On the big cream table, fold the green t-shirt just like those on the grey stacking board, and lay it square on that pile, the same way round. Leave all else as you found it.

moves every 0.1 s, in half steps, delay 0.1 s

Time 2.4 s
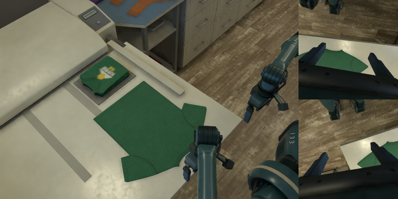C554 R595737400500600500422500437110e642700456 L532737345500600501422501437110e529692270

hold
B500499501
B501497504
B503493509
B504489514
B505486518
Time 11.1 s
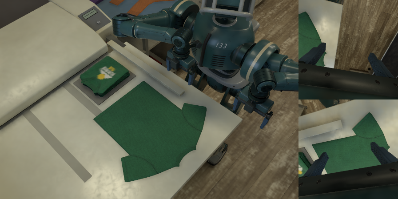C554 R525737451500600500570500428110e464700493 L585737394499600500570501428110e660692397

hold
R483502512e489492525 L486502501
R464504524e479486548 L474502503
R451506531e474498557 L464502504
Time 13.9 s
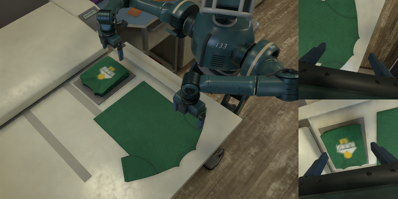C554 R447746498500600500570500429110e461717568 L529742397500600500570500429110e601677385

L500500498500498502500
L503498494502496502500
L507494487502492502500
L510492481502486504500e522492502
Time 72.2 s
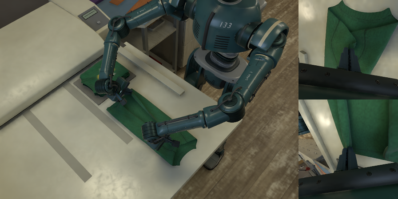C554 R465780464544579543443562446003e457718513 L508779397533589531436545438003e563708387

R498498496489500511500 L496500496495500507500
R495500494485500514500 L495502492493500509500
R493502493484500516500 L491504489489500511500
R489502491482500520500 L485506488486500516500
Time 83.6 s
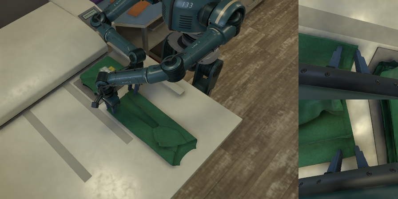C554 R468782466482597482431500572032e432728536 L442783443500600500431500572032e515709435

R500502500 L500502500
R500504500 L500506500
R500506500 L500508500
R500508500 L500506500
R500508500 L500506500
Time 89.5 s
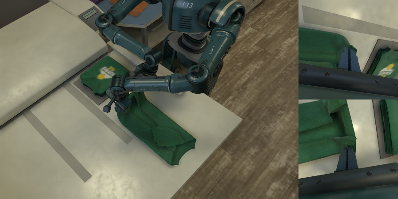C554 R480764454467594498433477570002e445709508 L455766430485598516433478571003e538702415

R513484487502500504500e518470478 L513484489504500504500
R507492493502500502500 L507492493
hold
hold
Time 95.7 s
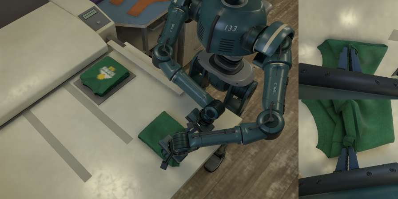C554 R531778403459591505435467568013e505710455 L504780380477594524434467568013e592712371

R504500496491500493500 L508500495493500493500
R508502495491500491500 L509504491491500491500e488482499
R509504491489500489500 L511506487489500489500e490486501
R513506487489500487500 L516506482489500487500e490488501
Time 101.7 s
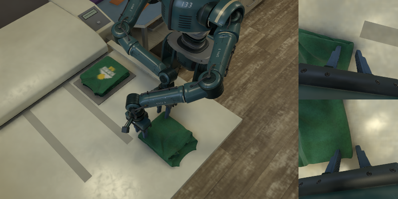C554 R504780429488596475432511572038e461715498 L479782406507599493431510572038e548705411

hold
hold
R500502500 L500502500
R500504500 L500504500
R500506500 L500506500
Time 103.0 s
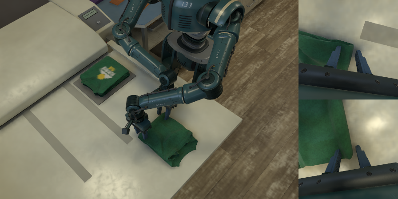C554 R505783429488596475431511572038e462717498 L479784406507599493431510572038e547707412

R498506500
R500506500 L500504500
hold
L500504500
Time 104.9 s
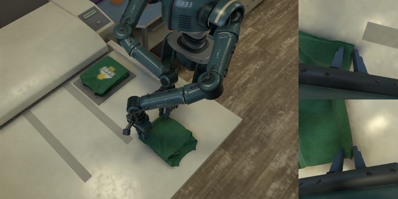C554 R506783428489596474431511572023e464717498 L480785405507599492431511572023e548707411

R504506496 L506506495
R504506496500500502494 L506506495500500500494
R504506496 L505506493
R502508498502500500495 L505506493502500500494
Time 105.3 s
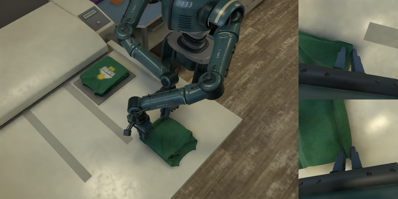C554 R507783427488596474431511572013e465717497 L480785405507599492431511572014e549707411

R502506498
R500508498502500500495 L504508498500500500495
R500508498500500500495 L504508496500500500495
R500506498
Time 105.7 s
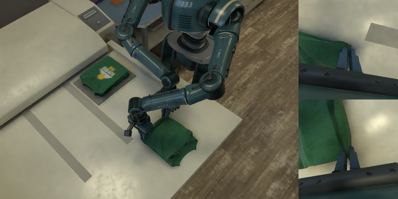C554 R507783426489596474431511572008e465717497 L481785404507599492431510572007e550707411

L502508498
hold
L502506498
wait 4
R500496498502500500500 L504496498
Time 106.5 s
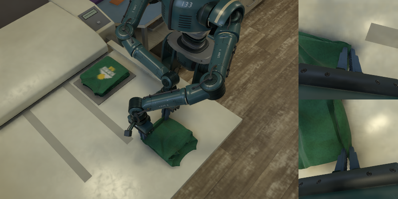C554 R507783426489596474431511572008e465717497 L481785404507599492431510572007e550707411

R500484498502500502500 L504484498
R502476498 L502476496
R502470498 L500470498
R502466498502500500500 L502466500502500502500
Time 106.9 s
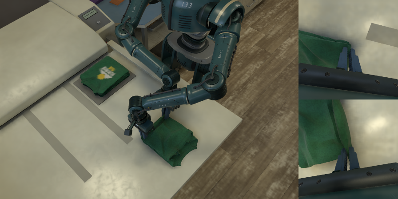C554 R507778426488596475431510572007e465714496 L481780403507599493431510572007e551705410

R500464500 L502464500
R502464500502500502500 L500462500
R500462500 L500460500
R500458498 L498460500502500502500
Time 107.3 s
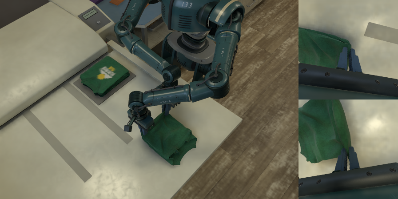C554 R508770426487596476431508572007e465710495 L482771403506600494431509572007e553701409

R498458500502500502500 L498460500
R496456500 L498456500
R498456502e498488498 L498456502502500500500e502474498
R496456502502502502500e498476498 L496454504
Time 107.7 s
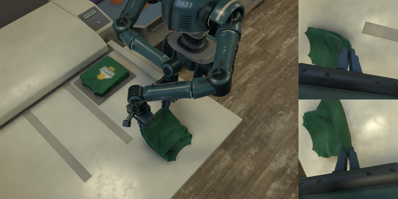C554 R507760426486596477431507572007e464706495 L481762403505600495431507572007e554697408

R496456504 L496454504502500502500
R494454505502500502500 L496454504
R492454505 L496454504
R492454505502500502500 L493452507502502502500
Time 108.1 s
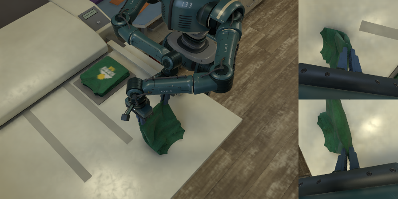C554 R506750427485597479431505572007e463699494 L480751404504600496431506572007e554692408

R493454507 L493454507
R495454507502500502500 L493454507
R491454507 L491456509
R491456507502500502500 L491458509502500502500
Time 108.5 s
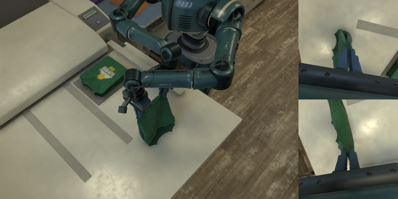C554 R505739429484597480431503572007e462694495 L479741406503600497431505572007e553688409

R489460509 L491458509
R491460509 L491460509e493474507
R491460511502500502500 L489460509502500502500
R489462511e493468507 L489462509
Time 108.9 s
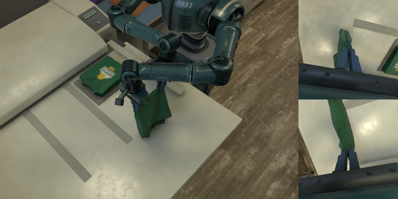C554 R502730431483597481431502572007e461689496 L477732408502600498431503572007e552684410

R491466509e491462509 L491464511
R491468509502500502500e495464509 L491468511
R489470509e495466509 L489470509500500502500
R489472509e493464511 L491472509502500502500
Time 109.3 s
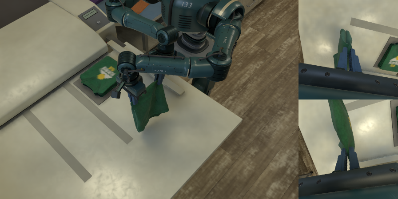C554 R500723433482597482431500572007e459681498 L474724410501600499431502572007e549680411

R491474509e493470511 L491474509
R493476507502500502500 L491476509
R493478507 L493480507
R496488504 L496488502
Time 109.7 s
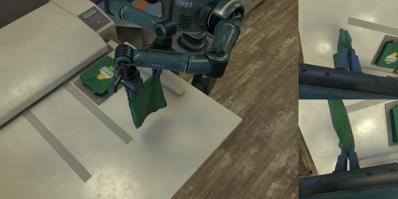C554 R498717435481597483431499572007e458676499 L473719412501600500431501572007e547678413

hold
hold
R500500500 L500502500500500502500
hold
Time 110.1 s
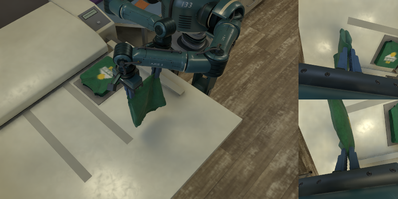C554 R498717435481597483431499572007e458676499 L472719412501600500431501572007e547677413

hold
hold
hold
hold
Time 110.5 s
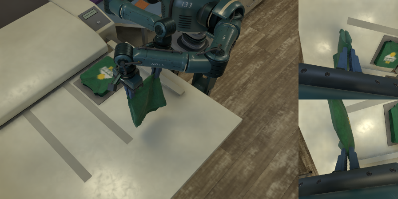C554 R498717435481597483431499572007e458676500 L472719412500600500431500572007e547678413

hold
hold
hold
hold
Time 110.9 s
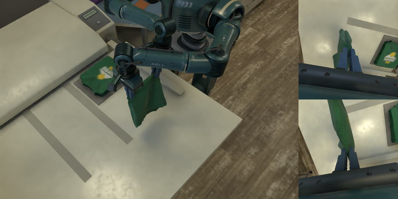C554 R498717435481597483431499572007e458676500 L472719412500600500431500572007e547678413

hold
hold
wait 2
R491498507500496500500 L494498503502496500500
R479498514498490500500 L488496505502490502500
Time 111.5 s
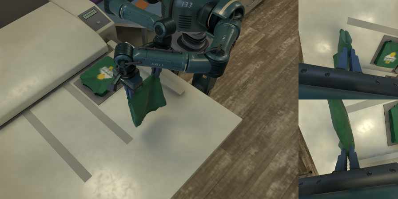C554 R498717435481597483431499572007e457676500 L472719412500600500431500572007e547678413

R474498519500488502500 L485496508502488502500
R474496519502486502500 L485496508502488502500
R474496519502486502500 L485496508502486504500
R470498519502486502500 L483496508500484504500
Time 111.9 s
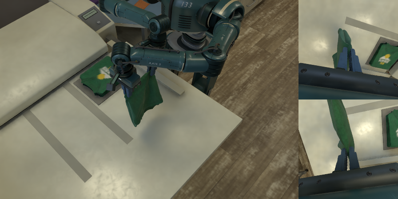C554 R492716439482597481424498565007e451676504 L469718414499600502424498565007e545677414

R466498522502484504500 L483498508500484502500
R464496522502484504500 L481496510502484502500
R464496524502484504500 L481496510502482504500
R462496524502482504500 L479496510502482504500
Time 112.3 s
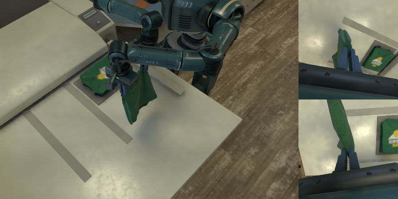C554 R485716444482596481417495556007e444676510 L465717416496600503417495555007e542677415

R460496524504480504500 L479496512502482504500
R458498524504480504500 L479496512502480504500
R457498527502480504500 L479498514502480504500
R455498527502480504500 L477498514500480504500
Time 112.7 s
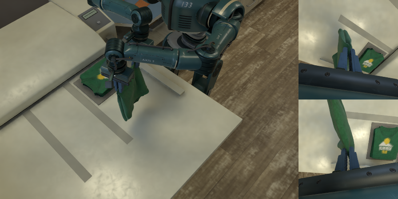C554 R476715449482596480410492542007e436677518 L460716419493600504410492542007e539677417

R453496527502480504500 L477496514500478504500
R453496527502478504500 L478496516502478504500
R450498525502478504500 L476496517502478504500
R450498525502478504500 L476498519501478506500
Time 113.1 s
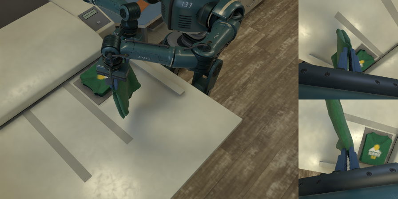C554 R465714455482596478404488527007e429678527 L455716423489599504404488527007e535677419

R448498526501478506500 L476498519501476506500e489490509
R448498526501478506500 L476496519500476504500
R446498526503476506500 L476496521500476504500
R446500526501476506500 L476500521500476504500
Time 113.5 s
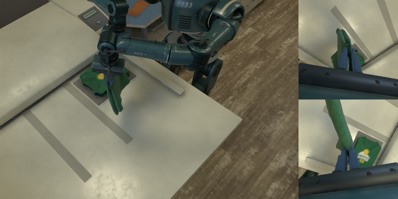C554 R454714461483595476402485510007e424680538 L450715427485599502402485509006e533675421

R446500526500478504500 L476500523499478506500
R446500526500478504500 L476498523499478506500
R446500524501476506500 L476498523498476504500
R448500522501476506500 L474500523498476504500
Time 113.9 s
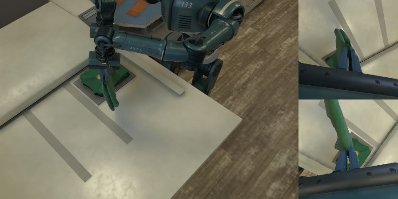C554 R442714466484595472402481492007e420683549 L445715432480598499402480492006e529675424

R448500522500478504500 L474500523500476504500
R448500522500478504500 L476500525500478504500
R448502522500478504500 L476500525499478506500
R450502519499478506500 L476500525497478506500
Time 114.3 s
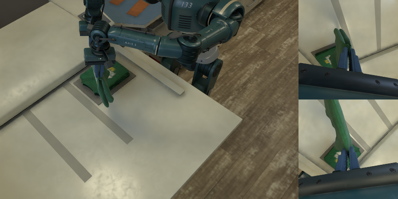C554 R430714471485594470406477475007e418685558 L439715438478597495406477475006e525674428

R452500517499478506500 L476500525496478504500e480490522
R452500519498480504500 L476500523498478502500e479488526
R454502517498480504500 L478502524498480502500
R456502517498480504500 L478502524498480504500
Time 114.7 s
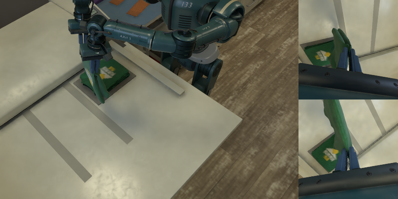C554 R419714475487593466412473461007e418687565 L434715444476596489412473460006e520672433

R457502515498482504500 L478502522498480504500
R459502514500482502500 L478502522496482502500
R461504514500482502500 L480502522496484502500
R461502512498484504500 L482502520498482502500
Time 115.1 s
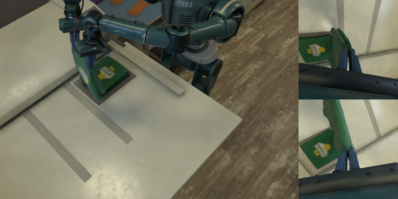C554 R410714478490592463419471448007e418689570 L429715449475595484420470449006e515672439

R463502510498484504500 L482502520498484502500
R467502510498486502500 L482500518496484502500
R469502509498486502500 L484500518496486502500
R471502509498486502500 L486502518498486502500
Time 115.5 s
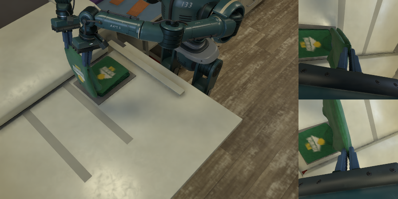C554 R402715480493591460427468440007e418690572 L424716454475595480427467440006e511672446

R473502509498488502500 L486502516498488500500
R477502508498490502500 L487502513498490500500
R485500506 L493502507498494500500
hold
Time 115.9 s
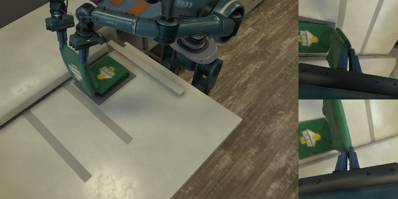C554 R397715482495591458433466434007e418691573 L421716458475594477433466434006e508673451

L502500498
hold
hold
hold
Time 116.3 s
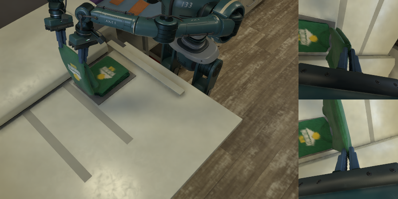C554 R397715482495591458433466434007e418691573 L421716458475594476433466434006e508673451

hold
hold
hold
hold
hold
